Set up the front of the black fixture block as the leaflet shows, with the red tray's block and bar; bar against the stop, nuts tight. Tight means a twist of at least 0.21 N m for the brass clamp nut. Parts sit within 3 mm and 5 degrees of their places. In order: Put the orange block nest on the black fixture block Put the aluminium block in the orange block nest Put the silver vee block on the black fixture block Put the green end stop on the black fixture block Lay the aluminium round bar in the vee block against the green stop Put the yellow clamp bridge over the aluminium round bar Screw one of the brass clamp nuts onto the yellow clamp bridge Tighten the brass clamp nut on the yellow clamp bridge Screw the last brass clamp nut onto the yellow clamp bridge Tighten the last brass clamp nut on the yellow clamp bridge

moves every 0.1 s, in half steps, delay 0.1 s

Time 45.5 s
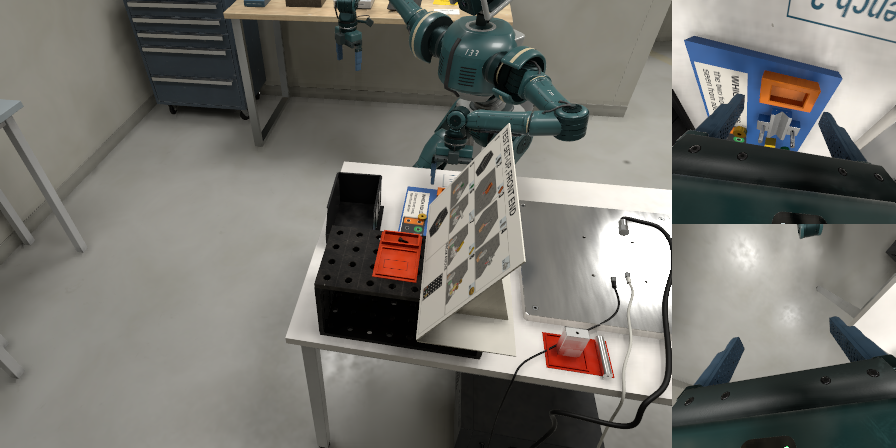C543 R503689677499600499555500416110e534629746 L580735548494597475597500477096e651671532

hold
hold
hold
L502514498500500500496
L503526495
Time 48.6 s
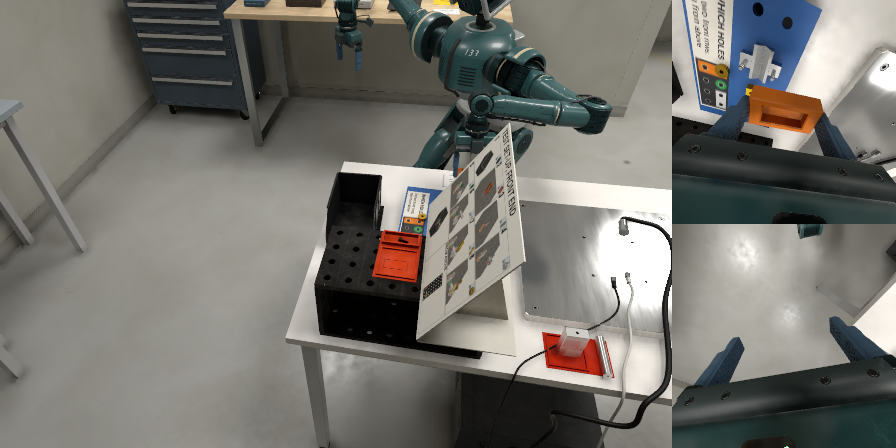C543 R503689677499600499555500416110e534629746 L593707523497597475600501492079e667668535

L525456443500488498500
L519466456498490498500
L513476470498492500500
L508488485
hold
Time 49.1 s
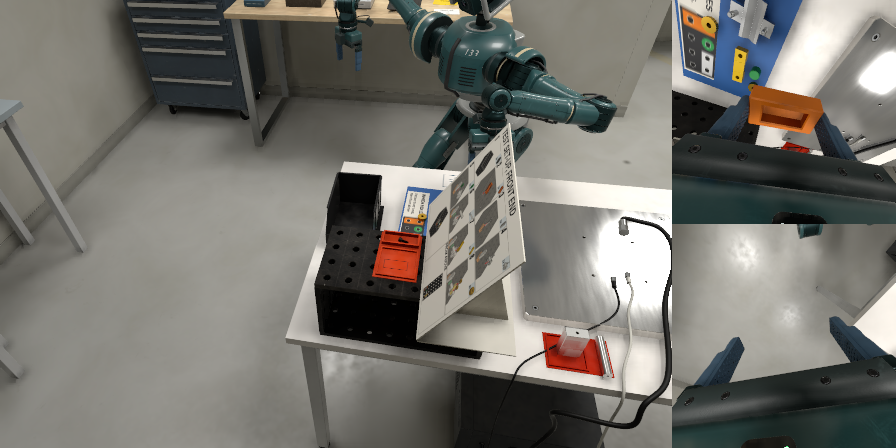C543 R503689677499600499555500416110e534629746 L597701515500597474600500499079e668668536

hold
hold
B505500492
B513500479
B523499464
B532498450
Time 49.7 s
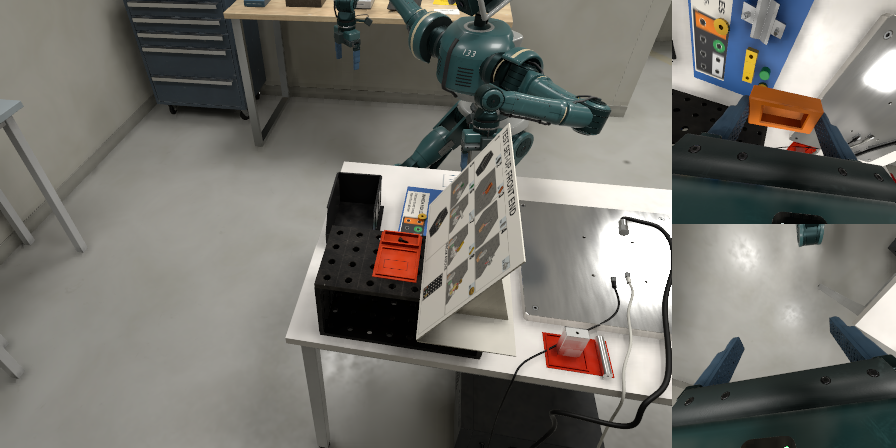C543 R499689683499600499548500412110e534629749 L580701514497597474600500492079e657668531

B539497439
B543497433
B546497429
B546496428
B544496431
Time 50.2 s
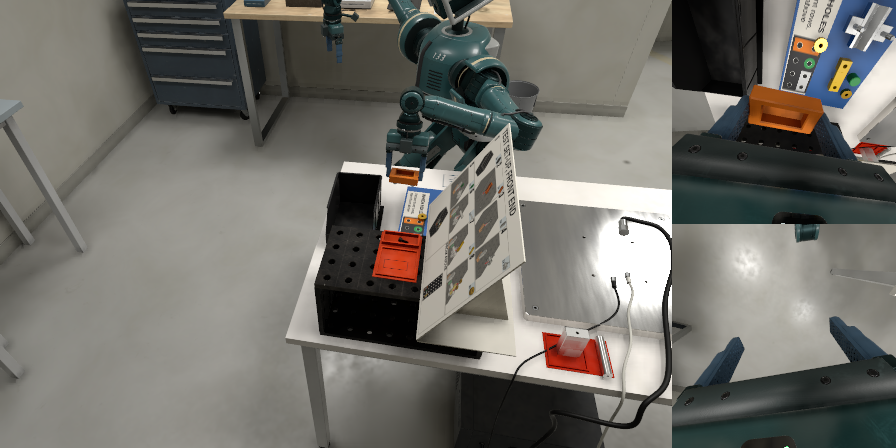C543 R487689701499600500527500404110e537629758 L526701518492597476595500469079e601668517

B540497437
B534498446
B526499458
B517499472
B508499487
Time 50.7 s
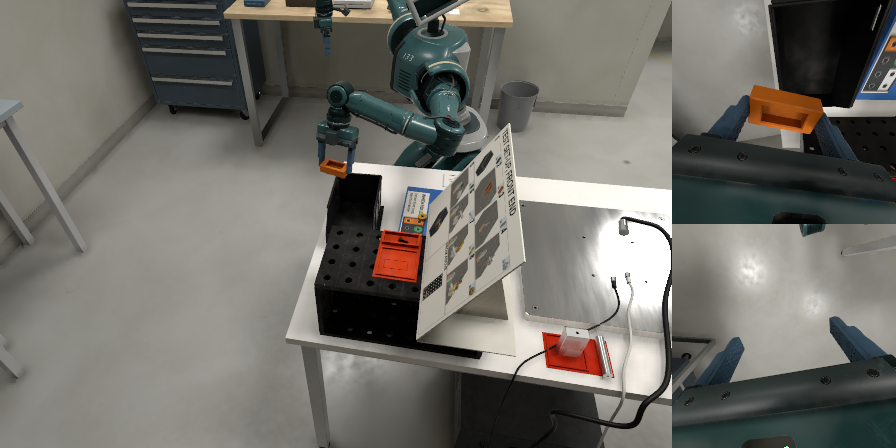C543 R481689719499600500508500400110e541629765 L485701531488597477587500451079e559668515

hold
hold
hold
hold
hold
L501486494500498500500
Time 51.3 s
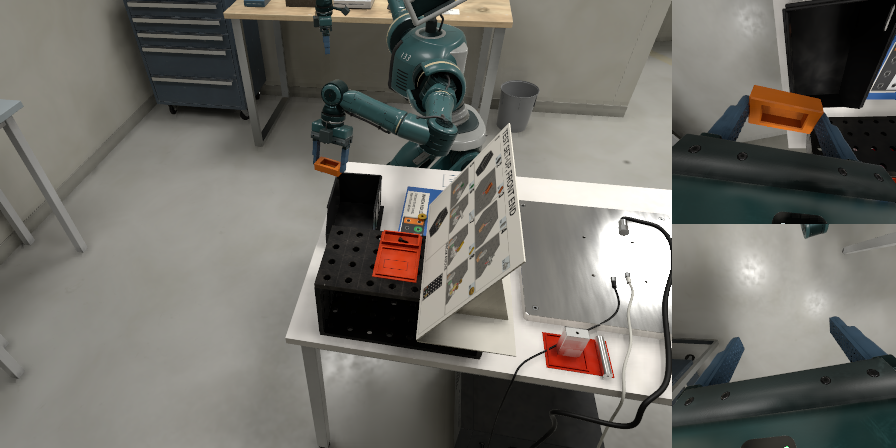C543 R481689719499600500508500400110e541629765 L485701531487597478587500451079e558668516

L502474486500496500500
L505464471500494500500
L509462452500492500500
L513462431500490500500
L515464417498490500500
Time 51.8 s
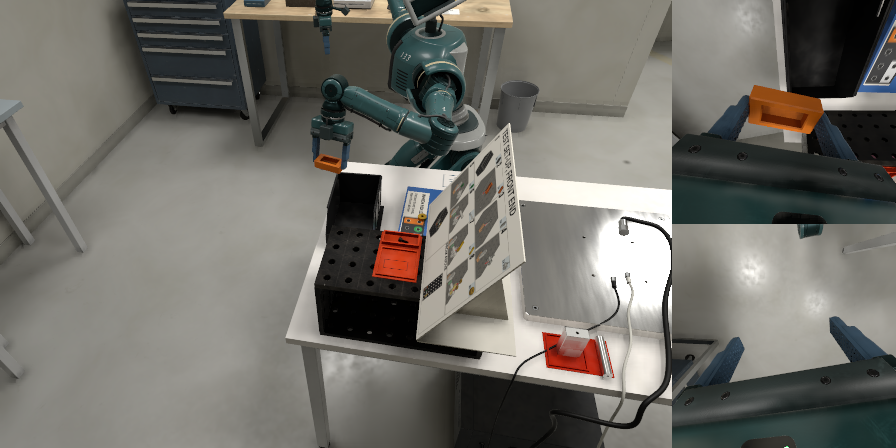C543 R481689719499600500508500400110e541629765 L487692521489597477590500457079e560667515

L516468406498490500500
L517474402498490500500
L518480398498490500500
L518484398498490500500
L518490398498488500500
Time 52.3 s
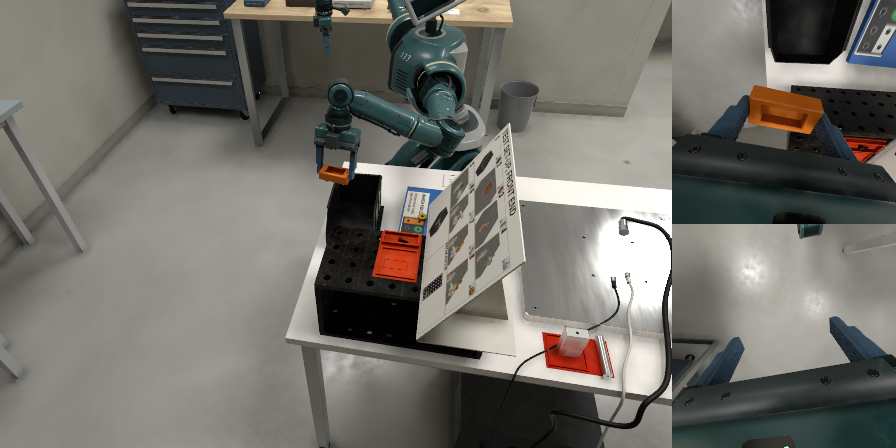C543 R481689719499600500508500400110e541629765 L492686497491597476594500465079e562668515

L518496398498488500500
L519504400498490500500
L515512404498490500500
L513522419498490498500
L510528438498490498500
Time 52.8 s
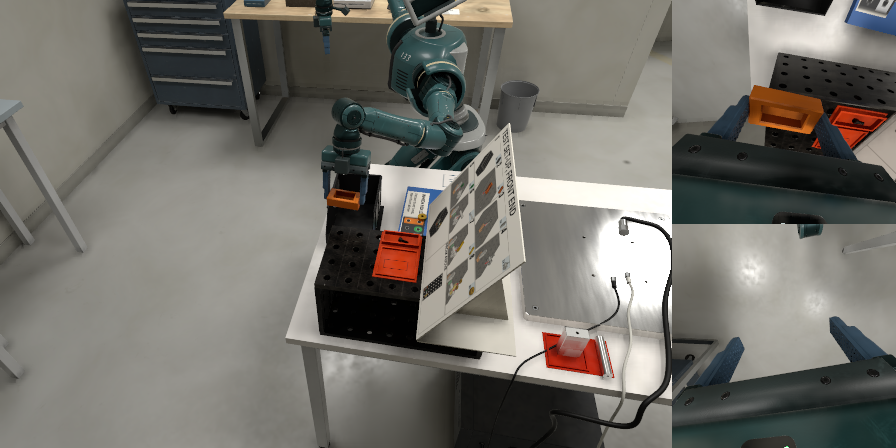C543 R481689719499600500508500400110e541629765 L498688469494597476597500475079e559667515

L506528459496492501500
L502524477
L501516492498498500500
hold
hold
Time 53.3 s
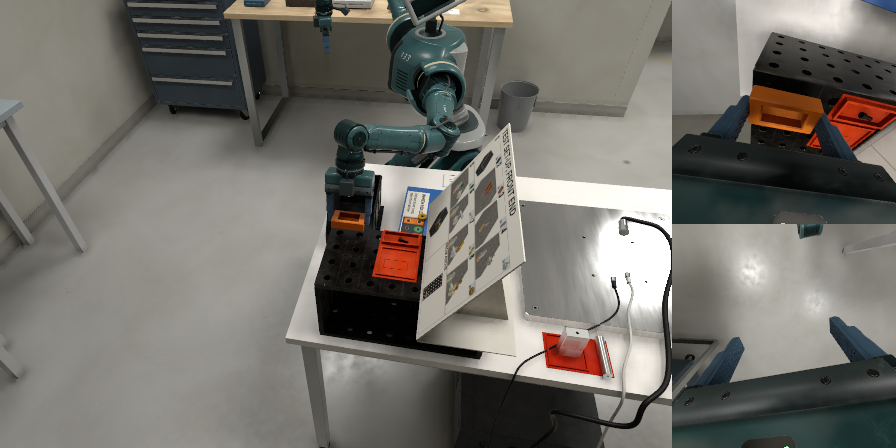C543 R481689719499600500508500400110e541629765 L499693463495596474598500479079e559668515

L500500500
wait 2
L500500500
L500504498
L499508496502498500500
L501508496e502494502
L499508496
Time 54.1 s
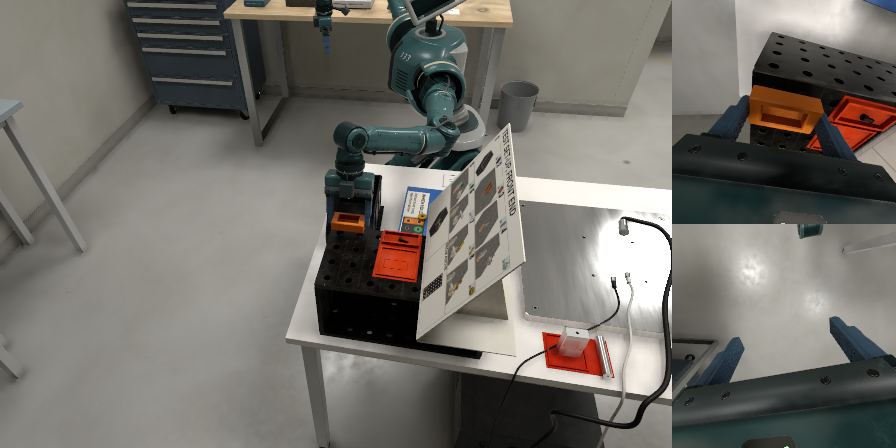C543 R481689719499600500508500400110e541629765 L499695462495597475598500480079e559667515

L499506496
L499510496
L500510498
L502510498
L502510498
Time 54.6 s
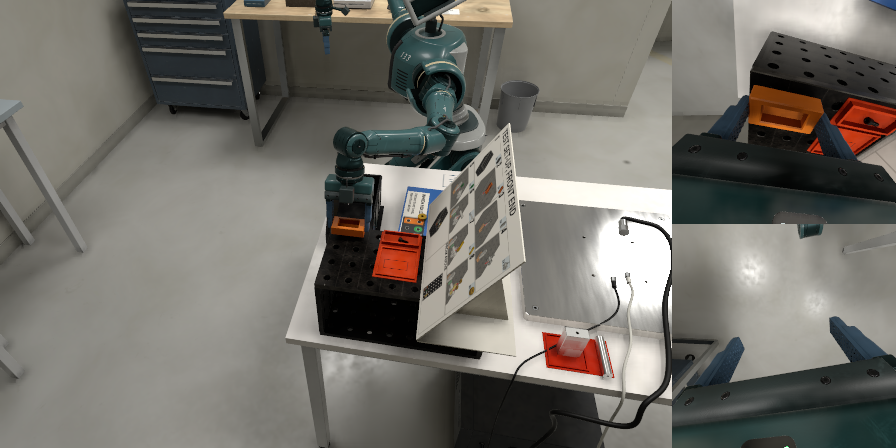C543 R481689719499600500508500400110e541629765 L498697462495597474598500480079e560668515

L502516498
L500502498500500500500
L502502498
hold
hold
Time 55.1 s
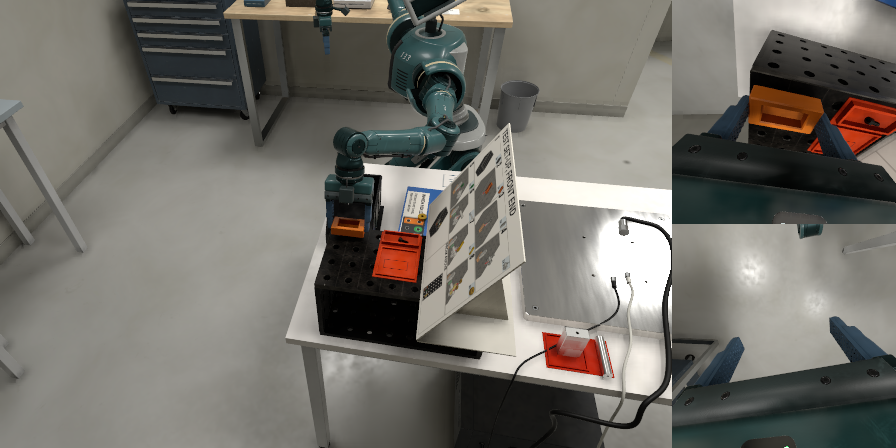C543 R481689719499600500508500400110e541629765 L498697461495596474598500480079e560668515

hold
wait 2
L502502500502498502500
L502500502
L502502502
L500506500
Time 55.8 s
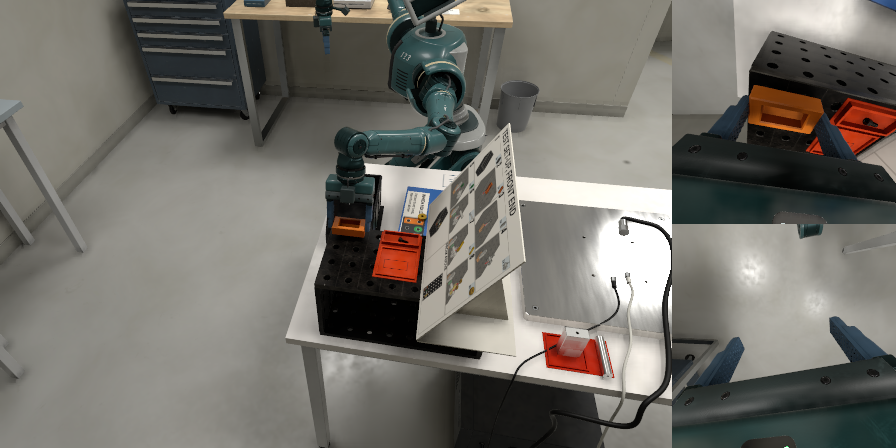C543 R481689719499600500508500400110e541629765 L499697462495597475598500481079e560668515

L500510500
L500514500
L500518500502500500500
L500502498502500500500
hold
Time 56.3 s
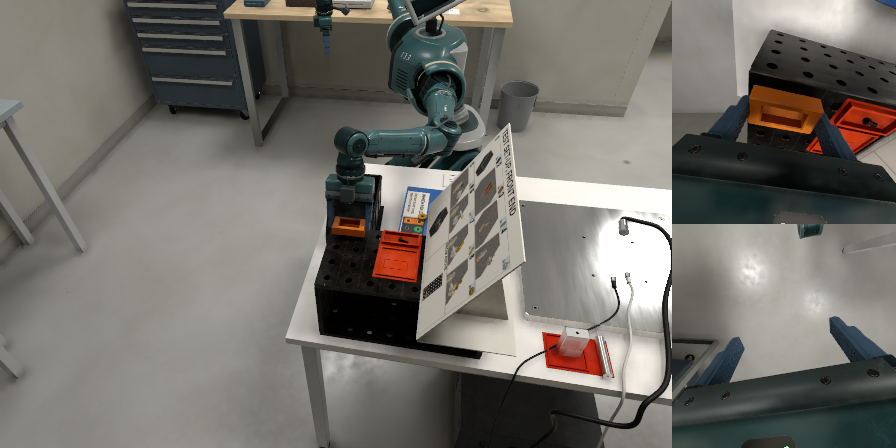C543 R481689719499600500508500400110e541629765 L499697462495596474598500480079e560668515

hold
hold
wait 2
L500502502
L500500502
hold
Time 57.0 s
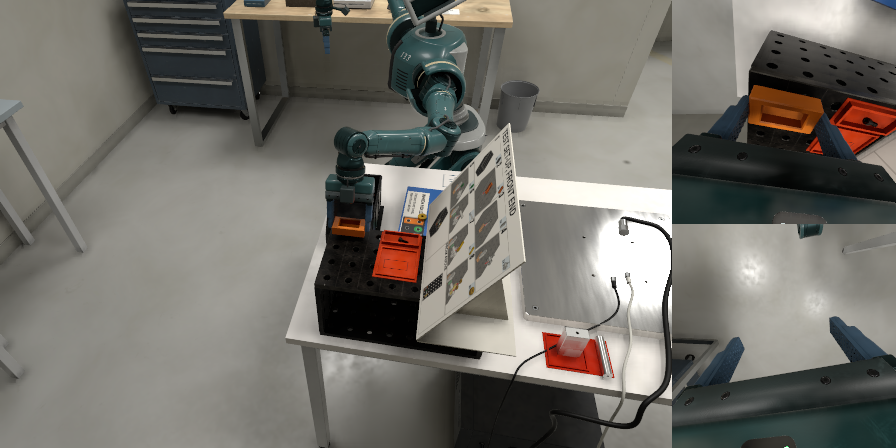C543 R481689719499600500508500400110e541629765 L499697462495596474598500480079e560668515

L498504500
L498508500
L498512500
L500516500
L500502498502500500500
hold
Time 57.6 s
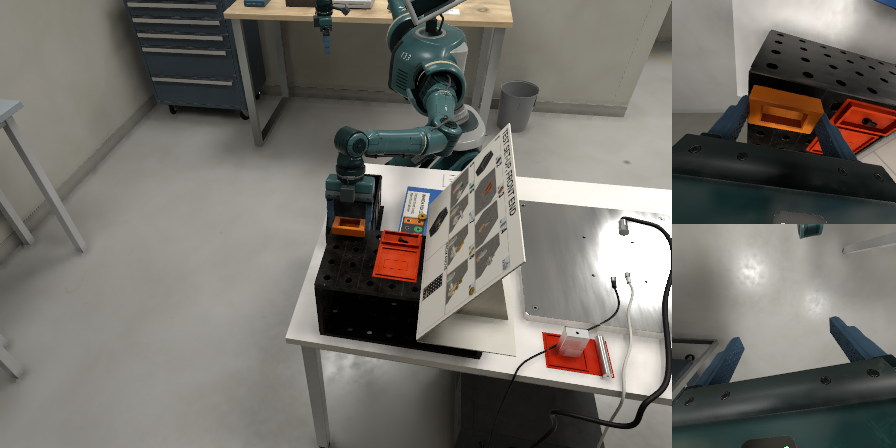C543 R481689719499600500508500400110e541629765 L499697462495596473598500480079e560668515

L498502500
hold
hold
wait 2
L500500500502500502500
hold
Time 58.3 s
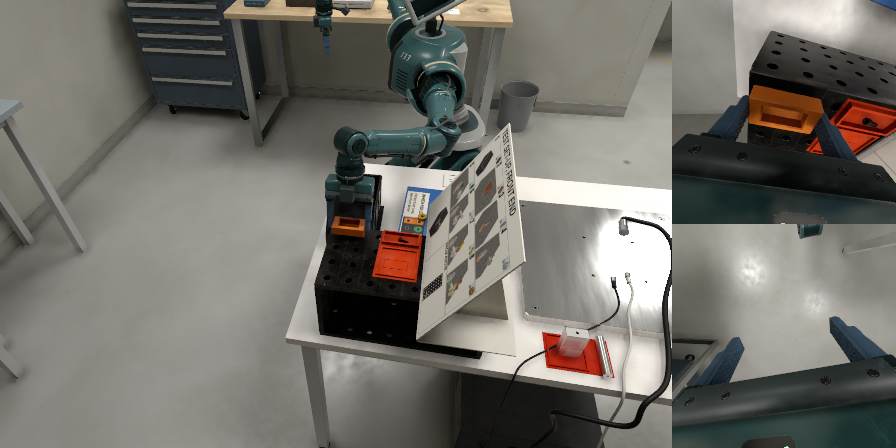C543 R481689719499600500508500400110e541629765 L499697462495596474598500480079e560668515

L500504500
L500506500
L500510500
L500514500
L500520500
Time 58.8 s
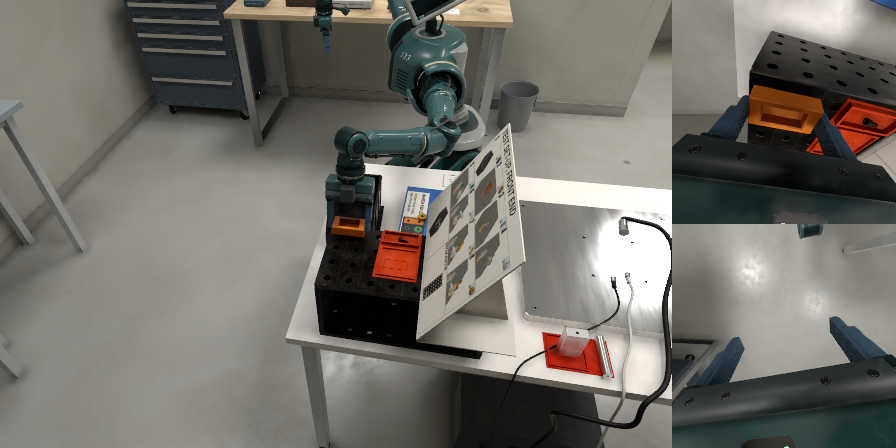C543 R481689719499600500508500400110e541629765 L499697462495596474598500480079e560668515

L500502498502500500500
hold
hold
hold
hold
